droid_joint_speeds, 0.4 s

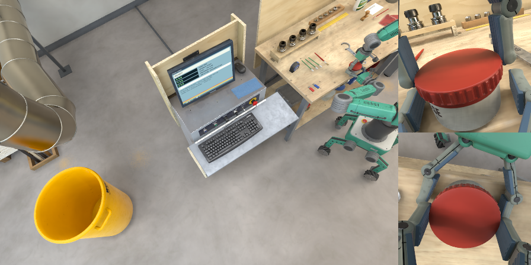R joints 153 -11 32 106 -8 -45 65, 417 -38 143, 0 0 -100, 44 90 0, 75. L joints 84 16 66 133 -18 89 104, 419 -40 108, 85 -52 -9, -52 -85 0, 94. Torso joints 227. Base. Camera 471 1408 1545, 36 -27 -89, -79 -60 -14

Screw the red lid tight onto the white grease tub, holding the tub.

[0.00, 0.00, 0.00, 0.00, 0.00, 0.00, 0.00, 0.45, 0.00, 0.01, -0.01, 0.07, -0.01, 0.06, -0.02, 0.19, 0.000, 0.000, 0.000, 0.000]
